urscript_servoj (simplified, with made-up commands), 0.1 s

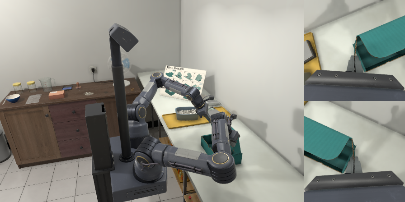R joints 43 65 84 110 -101 74 37, 537 -133 172, 51 15 -85, 46 -88 13, 1. L joints 42 58 78 110 -97 65 38, 537 136 171, 51 -15 -85, -47 -88 -12, 1. Torso joints 582. Base. Camera -96 -1046 935, 19 88 -43, 97 -23 -4
right: servoj([0.7450, 1.1399, 1.4742, 1.9217, -1.7697, 1.2898, 0.6418])
right: rq_move(252)
left: servoj([0.7355, 1.0093, 1.3619, 1.9221, -1.6879, 1.1379, 0.6553])
left: rq_move(252)
set_torso([0.582])
set_base([0.000, 0.000, 0.0000])

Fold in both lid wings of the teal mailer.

right: servoj([0.6975, 1.1475, 1.4565, 1.9518, -1.8349, 1.3411, 0.8809])
right: rq_move(255)
left: servoj([0.6898, 1.0076, 1.3384, 1.9484, -1.7419, 1.1746, 0.8870])
left: rq_move(255)
set_base([0.000, 0.000, -0.0002])
